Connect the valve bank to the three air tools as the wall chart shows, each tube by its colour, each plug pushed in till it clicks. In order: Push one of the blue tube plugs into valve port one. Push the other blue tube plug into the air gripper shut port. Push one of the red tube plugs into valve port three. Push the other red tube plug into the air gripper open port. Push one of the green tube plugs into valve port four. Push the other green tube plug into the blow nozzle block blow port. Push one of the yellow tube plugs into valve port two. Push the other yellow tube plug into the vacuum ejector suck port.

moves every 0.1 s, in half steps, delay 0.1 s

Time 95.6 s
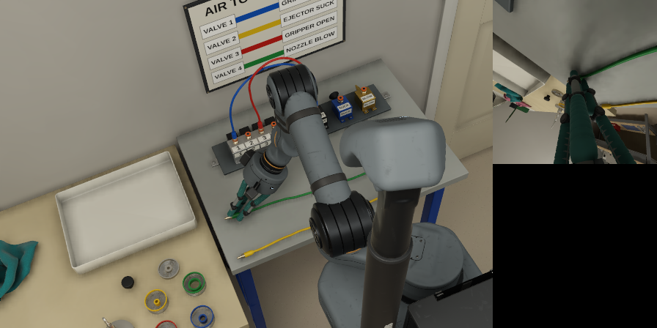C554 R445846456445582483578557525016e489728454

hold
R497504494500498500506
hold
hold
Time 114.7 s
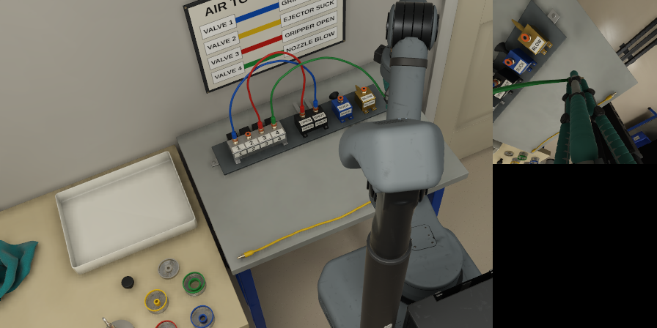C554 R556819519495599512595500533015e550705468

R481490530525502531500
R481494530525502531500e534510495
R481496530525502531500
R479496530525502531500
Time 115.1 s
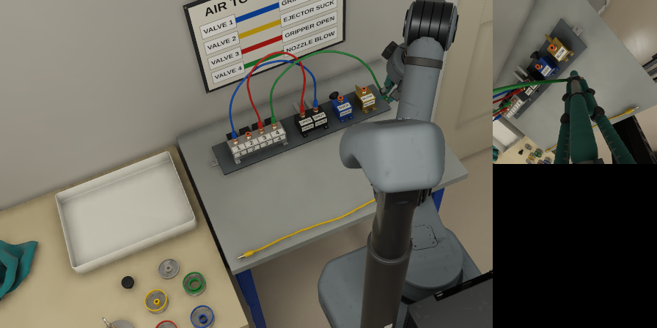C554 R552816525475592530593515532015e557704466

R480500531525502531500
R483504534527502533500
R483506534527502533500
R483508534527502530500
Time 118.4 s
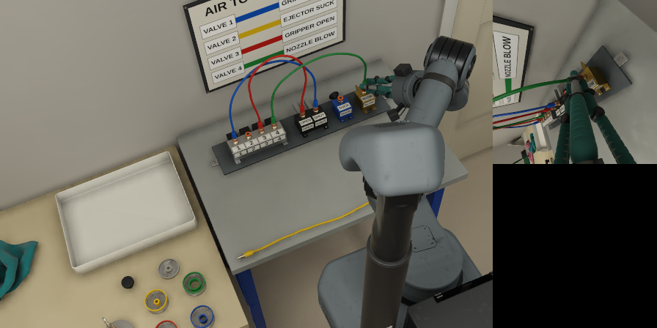C554 R542829544441552561580543541015e572738475

hold
hold
hold
hold
R501498501500500500510
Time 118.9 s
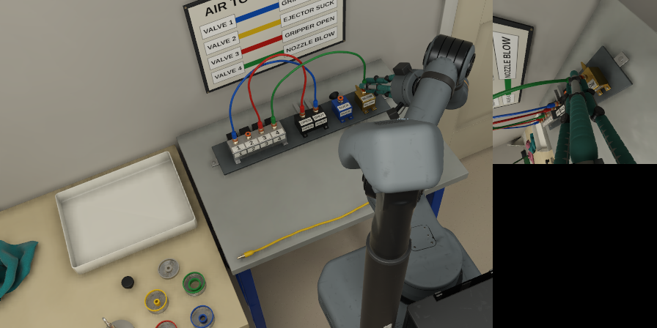C554 R542829544441553561581543541015e572737475

R501498501500500500505
hold
hold
R499500499499500499500
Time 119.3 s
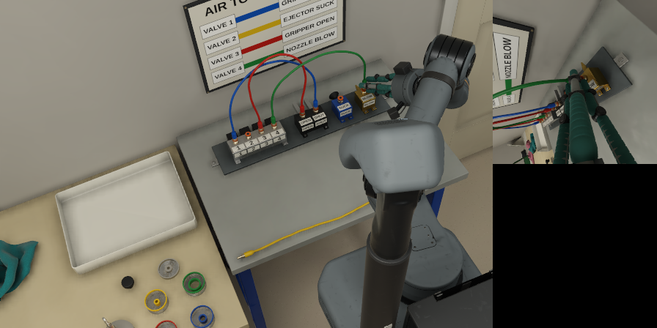C554 R542828544441553561581543541020e572737475

R499496499494500494500
R500490500490500490500
R497486500489500489500
R497488500487500487500
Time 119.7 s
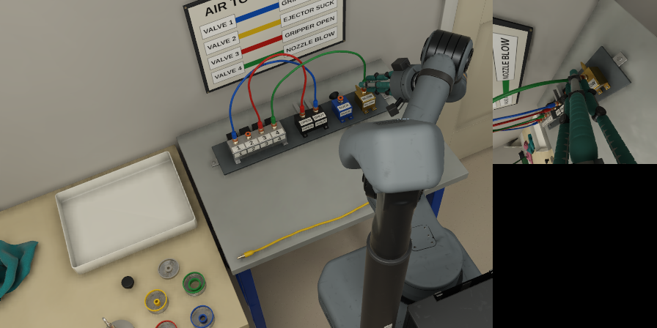C554 R542827544444559558583540539020e570733475

R499488501486498489500
R501488501489500491500
R501494501494500494500
hold
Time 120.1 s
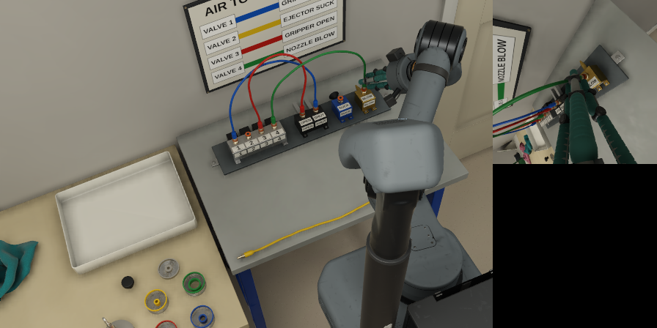C554 R542824544449568553586537536020e566726475

hold
hold
hold
R501502501500500500480
hold
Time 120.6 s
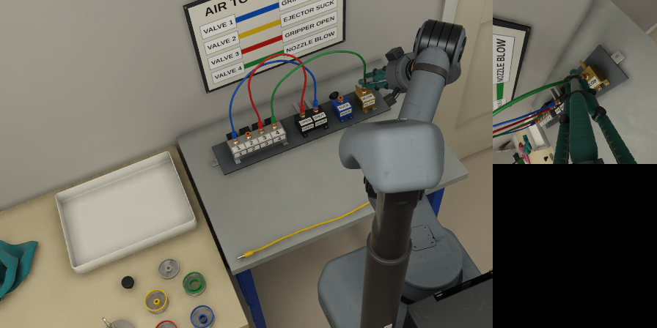C554 R542824545449568552586537536020e566726475

hold
R500500500
hold
hold
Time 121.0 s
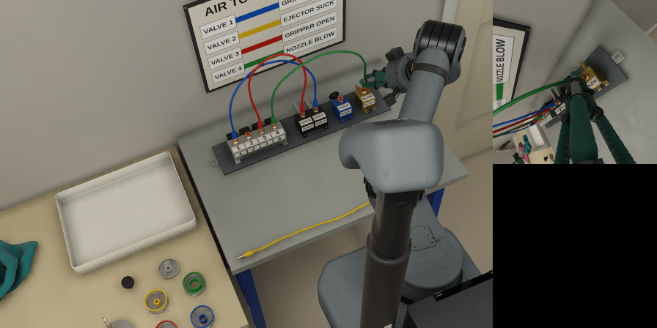C554 R542824545449568552586537536012e566726475

hold
hold
hold
R499504499
R500508497
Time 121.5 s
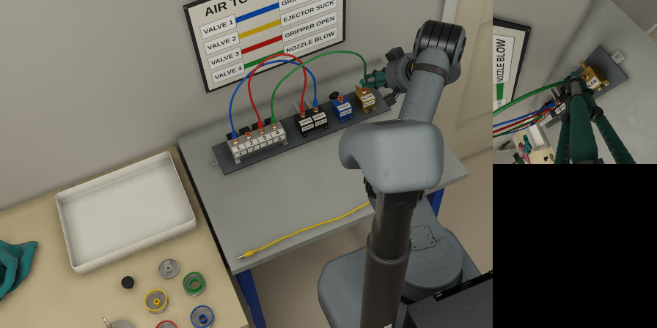C554 R542824545449568552586537536011e566726475

R500512497
R499516499
R499516499
hold
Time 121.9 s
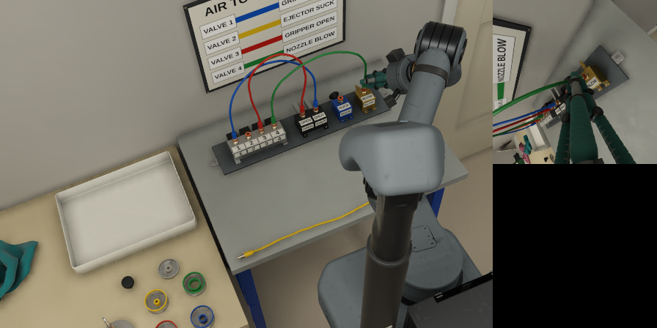C554 R542825544448567553586537536011e566727475

hold
R497518497
R497522497
R497528497
R497532497
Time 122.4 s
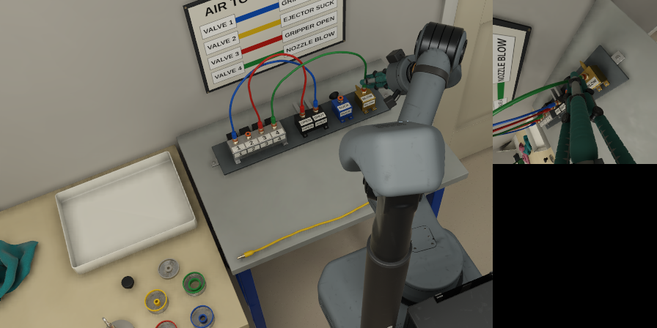C554 R542825544448566554585537536011e566727475

R497536494
R499532496
R497538494
R497542494
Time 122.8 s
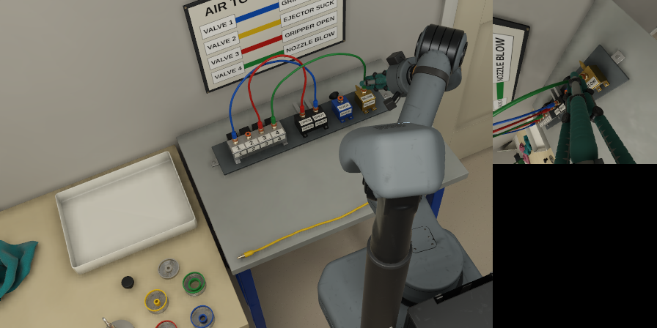C554 R542826544447565555585538537011e566729476

R500506506499500499500
hold
hold
hold
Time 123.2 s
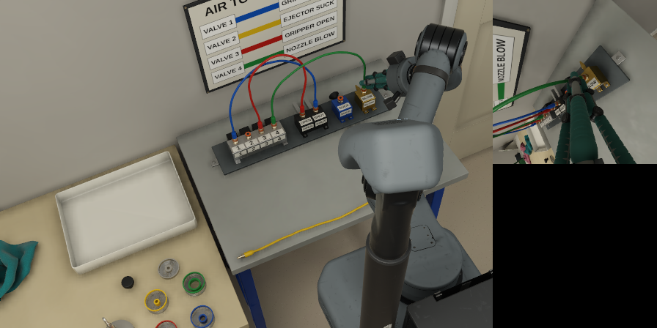C554 R542826545447565554585538537011e567729475

hold
hold
R500502503500500500500
hold
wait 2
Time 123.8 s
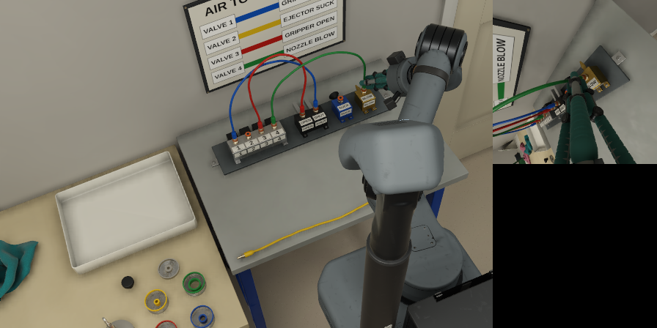C554 R542826545447565555585538537011e567729475

R500500500
hold
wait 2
R500502503500500500517
hold
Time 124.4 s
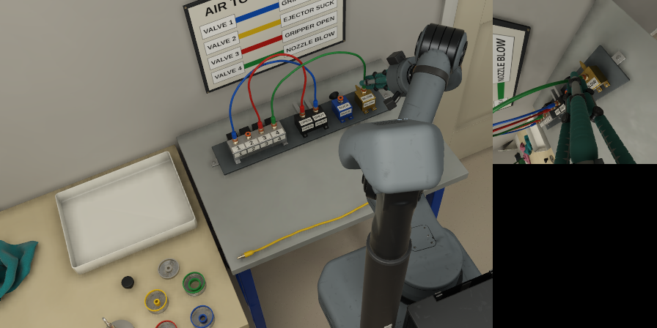C554 R542826544447565555585538537011e567728475

hold
R499500499
R500498497
R507488487
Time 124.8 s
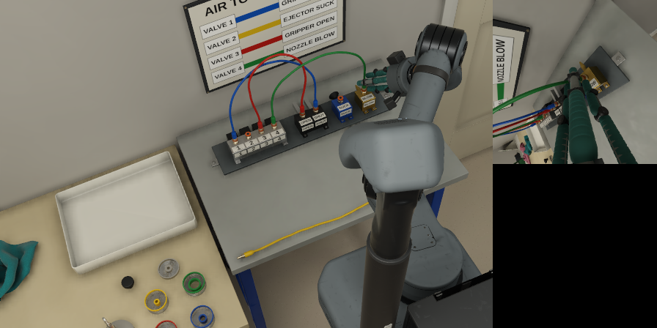C554 R542826545447565555585538537028e567729475

R516478473499500499500
R513466451
R505458428499500499500
R489460415496500493500
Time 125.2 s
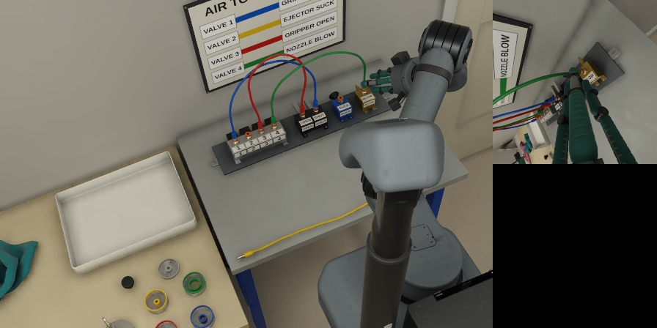C554 R544821539448566554585538536028e568722471

R474468411490498487500
R461478409485498482500
R455486409480498477500
R450490409479496476500
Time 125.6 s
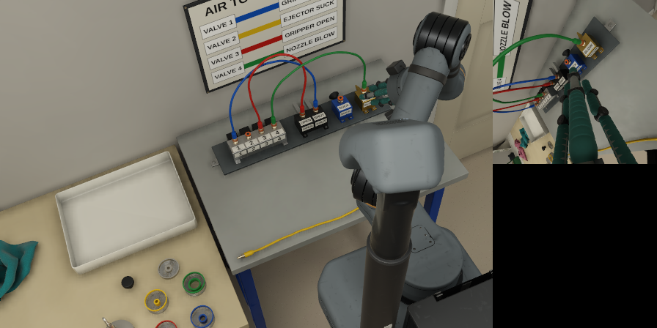C554 R539813517456575550589530533028e556703457

R447494412479496479500
R444498412477496483500
R443500413476494484500
R438504415477494486500
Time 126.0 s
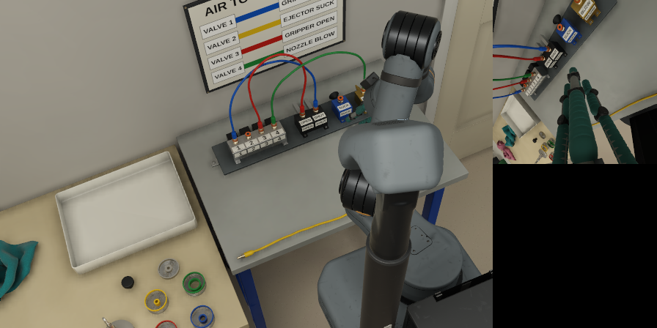C554 R527812498467587537593521531028e540693447

R435506415479494490500
R434508416477494494500e446484474
R434510419477492497500e448496478
R433512420477492500500e451500481
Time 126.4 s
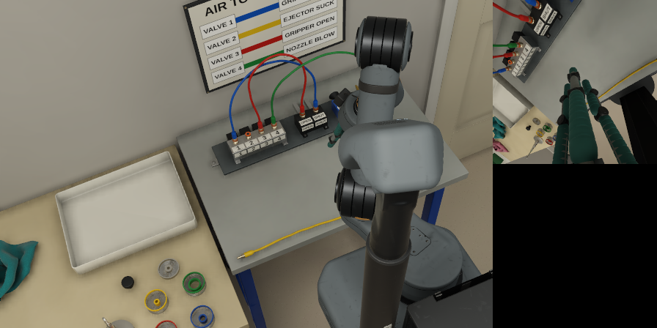C554 R515812482472593523593520532028e530689442

R430514420477492503500e453502484
R430516423477494506500e458510491
R428516425477494508500e462516498
R428518427479492513500e466524497
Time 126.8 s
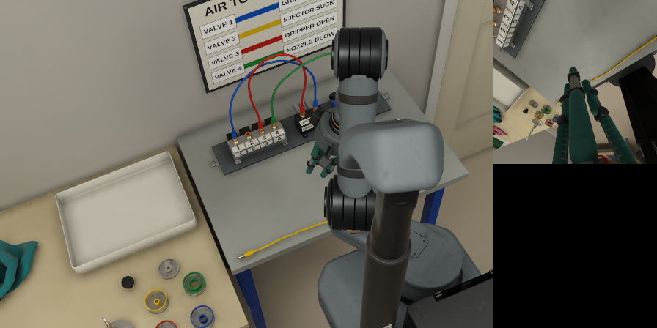C554 R500815464470595507591526533028e520690438

R428520427479492515500e469532500
R427524429480492520500e476542507
R427526432480494523500
R427530437481496521500
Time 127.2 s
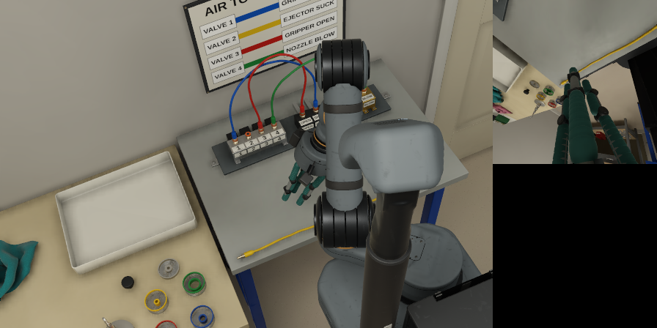C554 R481821446457590488584544533028e511699439

R428536442486496520500
R431540447491496514500
R439544456
R455542469
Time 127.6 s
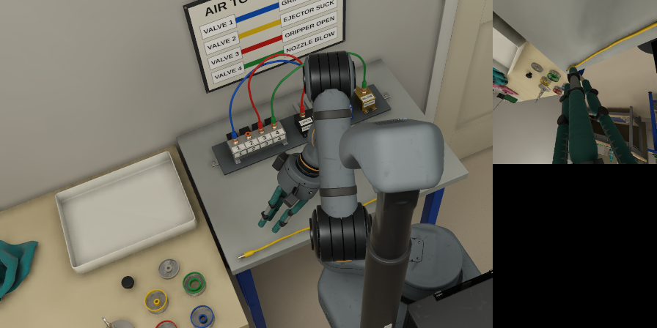C554 R468828435448582478577557530028e506709442

R469534483
R484520493
R496508499
hold
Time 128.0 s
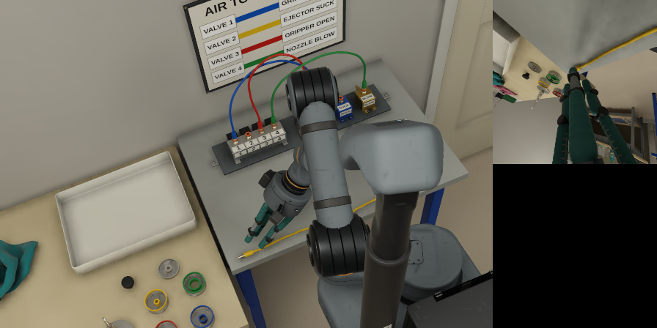C554 R460835430447582478576557530028e499716441

hold
R490516493
R480532486500500503500
R477534486
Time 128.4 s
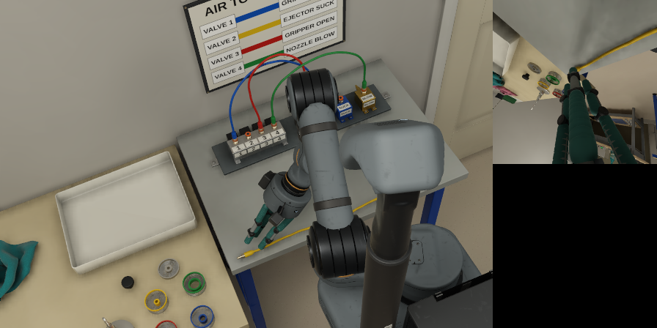C554 R459837429447582478576557530028e498717440

R482528490
R486522494
R489518494501500499495
R493512496
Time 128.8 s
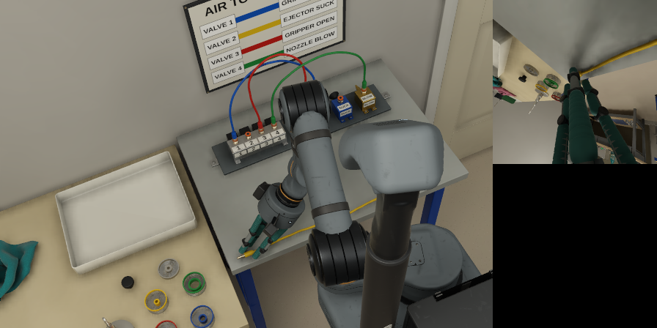C554 R455843427446581478576558530028e495724440

R494508497
hold
hold
hold
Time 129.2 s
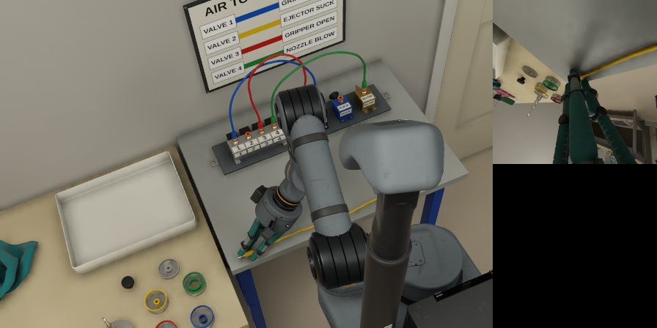C554 R454845426447582478576557531023e493726439

R500502500500500500489
hold
hold
hold
hold
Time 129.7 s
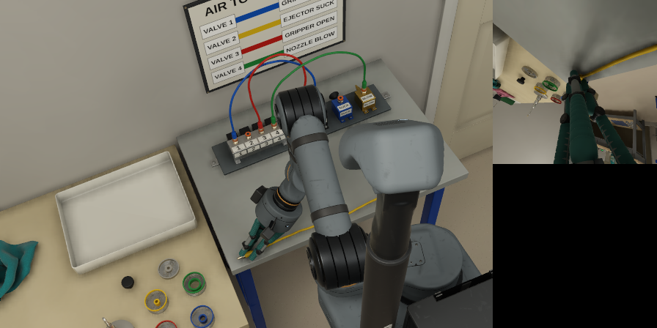C554 R454845426447582478576557531016e493726439

hold
hold
R500500500500500500506
hold
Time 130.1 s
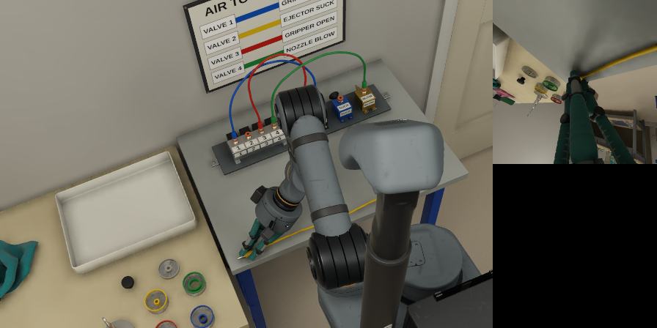C554 R454845426447582478576557531016e493726439

hold
hold
hold
hold
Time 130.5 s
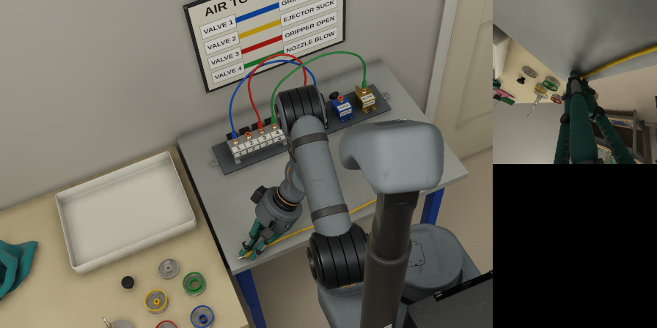C554 R454845426447582478576557531016e493726439

hold
hold
hold
hold
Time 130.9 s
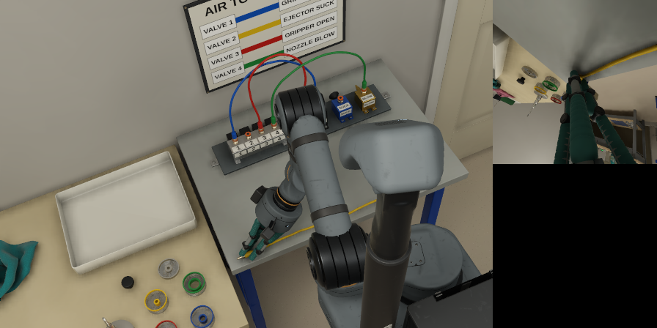C554 R454845426447582478576557531016e493726439

hold
hold
hold
hold
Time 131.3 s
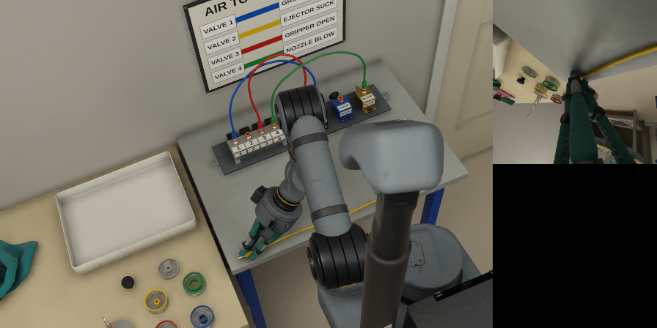C554 R454845426447582478576557531016e493726439

hold
hold
hold
hold
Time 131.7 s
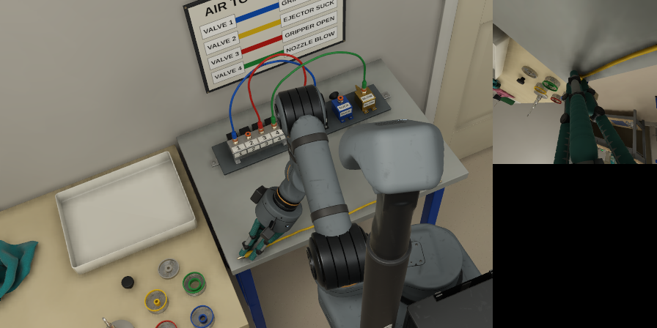C554 R454845426447582478576557531016e493726439

hold
hold
hold
hold
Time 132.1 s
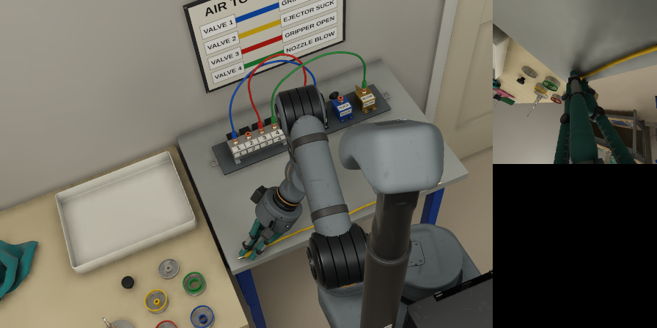C554 R454845426447582478576557531016e493726439

hold
hold
hold
hold
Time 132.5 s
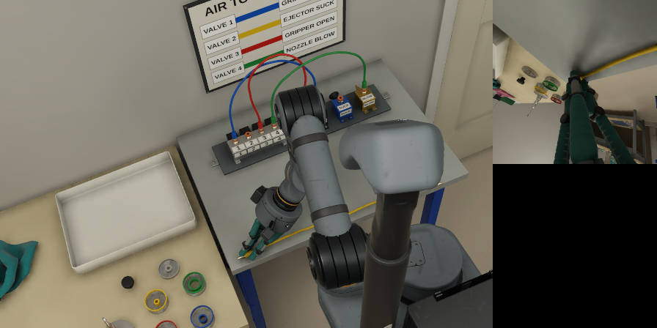C554 R454845426447582478576557531016e493726439

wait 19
R503470511500500500490
R504440524501498499500
R505436540504492490500
R507446550509488480500
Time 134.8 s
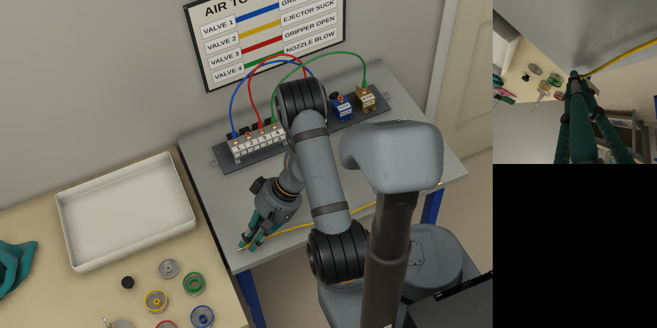C554 R454837430449583479577556532016e494719438

R504458550511484475500
R501466544514482472500
R501472541516480473500
R501476541514480475500
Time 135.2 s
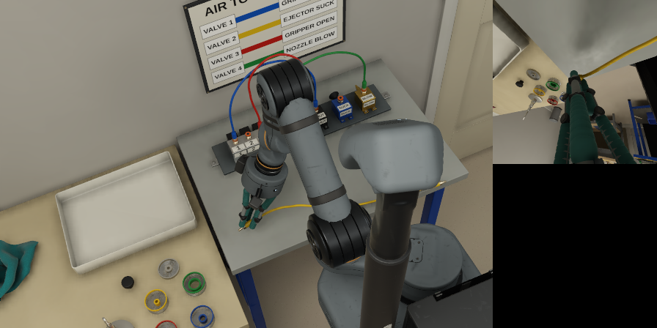C554 R455828440468593482581536547015e487705436

R501478544514480475500
R501480544516480476500
R500480545519480476500
R500482545519478476500
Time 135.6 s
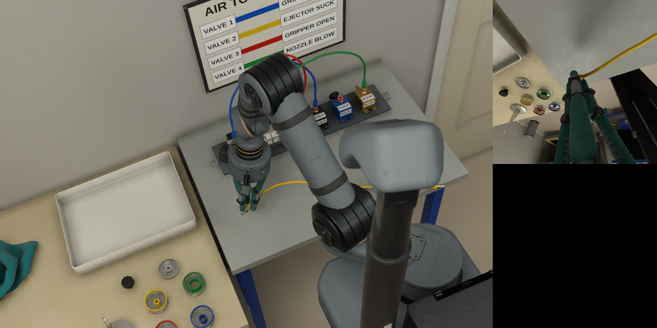C554 R455823450488599490577516562015e482700434

R503484548519478476500
R501486550520478477500
R501488550521476479500
R503488548520476480500
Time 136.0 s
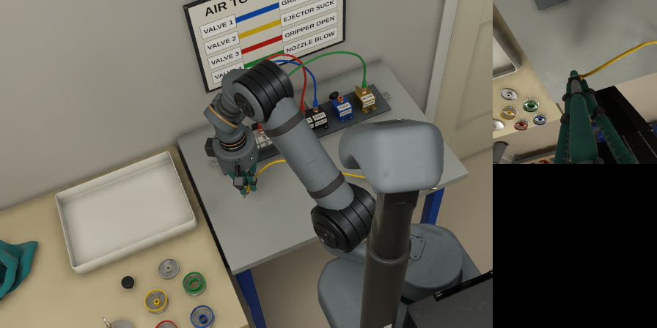C554 R455819462506600506564491576015e476701430

R503490548521476482500
R503492548523476483500
R501492550524476485500
R501494547524476485500
